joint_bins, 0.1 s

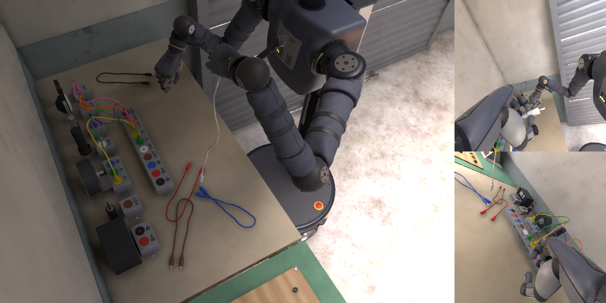R joints 14 20 -2 131 38 -99 -9, 460 -192 147, 10 1 -99, 83 55 10, 16, tips 17 25 106, 17 68 108, 6 44 75, -10 40 66, -22 39 60. L joints 76 40 -25 107 120 -92 10, 383 116 470, -28 -37 -89, -30 91 -28, 1, tips 18 -35 106, 19 -56 108, 6 -46 62, -10 -43 56, -22 -42 51. Torso joints 758. Base. Camera 751 811 1214, -26 -51 -82, -89 46 0

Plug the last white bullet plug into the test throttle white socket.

127 127 127 129 126 127 130 41 128 128 128 128 128 128 128 128 128 128 128 128 128 128 128 129 118 124 139 116 136 142 2 128 127 127 128 128 128 128 128 128 128 128 128 128 128 128 128 128 128 128
